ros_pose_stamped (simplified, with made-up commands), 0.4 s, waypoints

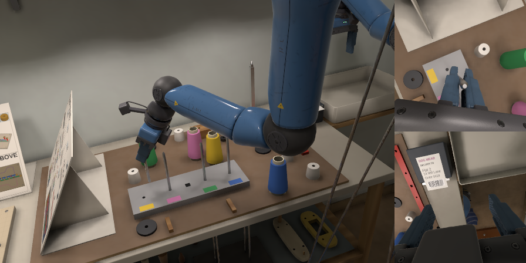R 577 -251 272, 0 0 -100, 0 -100 0, 94. L 418 481 161, 26 39 -88, 84 -55 0, 11. Base. Camera -410 529 694, 84 -21 -51, -30 -95 -10
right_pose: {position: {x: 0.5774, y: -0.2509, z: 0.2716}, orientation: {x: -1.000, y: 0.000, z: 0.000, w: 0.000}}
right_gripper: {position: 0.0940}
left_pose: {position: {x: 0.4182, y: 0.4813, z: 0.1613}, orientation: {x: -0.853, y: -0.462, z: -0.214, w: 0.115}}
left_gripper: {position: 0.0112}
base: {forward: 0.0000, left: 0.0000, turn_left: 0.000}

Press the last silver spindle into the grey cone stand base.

right_pose: {position: {x: 0.5776, y: -0.2510, z: 0.2714}, orientation: {x: -1.000, y: 0.000, z: 0.000, w: 0.000}}
left_pose: {position: {x: 0.3991, y: 0.5073, z: 0.1361}, orientation: {x: -0.839, y: -0.487, z: -0.211, w: 0.123}}
left_gripper: {position: 0.0002}
base: {forward: -0.0001, left: 0.0001, turn_left: 0.000}
